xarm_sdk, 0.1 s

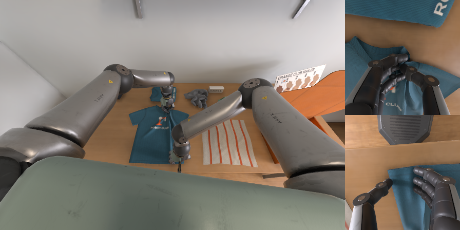R 280 -10 839, 0 0 -100, -13 99 0, 42, tips 0 -29 144, 23 31 146, 0 30 146, -23 30 146. L 630 112 839, 0 0 -100, 13 -99 0, 0, tips 0 3 141, 23 1 142, 0 -12 146, -23 1 143. Base. Head 7 57. Camera 125 10 1565, 53 7 -84, 13 -99 0
right.set_servo_cartesian([279.9, -10.0, 839.4, -180.0, -0.1, -172.3])
right.set_gripper_position(281)
right.move_thumb(0.0, -29.4, 144.3)
right.move_index(23.0, 31.1, 146.2)
right.move_middle(0.0, 30.1, 146.4)
right.move_ring(-23.0, 30.1, 146.3)
left.set_servo_cartesian([630.2, 111.7, 838.8, -179.9, 0.0, 7.6])
left.set_gripper_position(0)
left.move_thumb(0.0, 3.3, 141.0)
left.move_index(23.0, 1.1, 142.0)
left.move_middle(0.0, -12.1, 146.2)
left.move_ring(-23.0, 0.6, 142.6)
base.move(0.0, 0.0, 0.0)
head.move(7.4, 57.2)

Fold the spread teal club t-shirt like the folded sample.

right.set_servo_cartesian([280.1, -12.5, 838.8, -179.8, -0.1, -172.3])
right.set_gripper_position(259)
right.move_thumb(0.0, -28.0, 144.7)
right.move_index(23.0, 28.4, 146.7)
right.move_middle(0.0, 27.4, 146.8)
right.move_ring(-23.0, 26.9, 146.8)
left.set_servo_cartesian([630.1, 111.6, 837.6, -179.9, 0.0, 7.6])
left.move_thumb(0.0, -14.6, 129.7)
left.move_index(23.0, 5.0, 140.0)
left.move_middle(0.0, 5.9, 139.2)
left.move_ring(-23.0, 4.9, 140.4)
head.move(7.5, 57.2)
